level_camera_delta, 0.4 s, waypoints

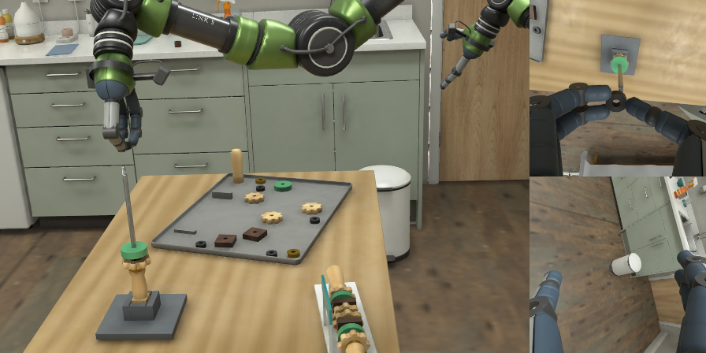R 457 434 1959, -45 54 71, 19 -72 67, 126, tips 0 -75 146, 12 74 147, -12 74 147. L -244 363 1126, 1 100 0, -7 0 -100, 14, tips 0 16 129, 12 -15 131, -12 -15 131. Base. Camera 675, -2 35 94, 100 6 0

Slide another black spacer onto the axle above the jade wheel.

R500500501500500500500t500500500i500500500m500500500 L494542494499500502496t500498499i500501500m500502499 B500500500
